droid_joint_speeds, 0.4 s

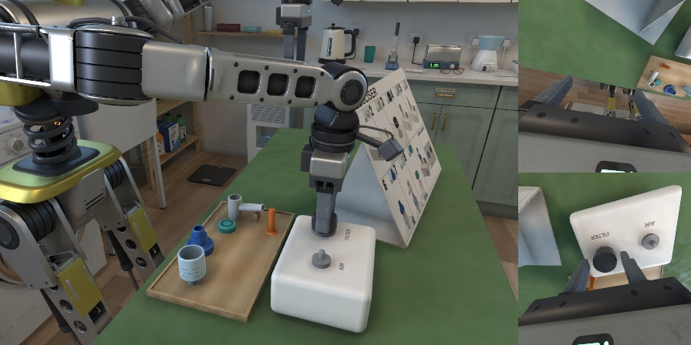R joints 89 6 -101 45 -83 82 -142, 582 -74 929, -1 0 -100, 0 -100 0, 56. L joints 129 51 -117 97 -66 92 -139, 441 268 1118, 0 0 -100, 0 -100 0, 110. Torso joints 435. Camera 638 -601 1251, -28 86 -43, 95 31 1

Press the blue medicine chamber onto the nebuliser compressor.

[0.17, 0.60, -0.01, 1.10, -0.04, -0.01, 0.49, 0.43, 0.00, 0.00, 0.00, 0.00, 0.00, 0.00, 0.00, 0.00, 0.000]
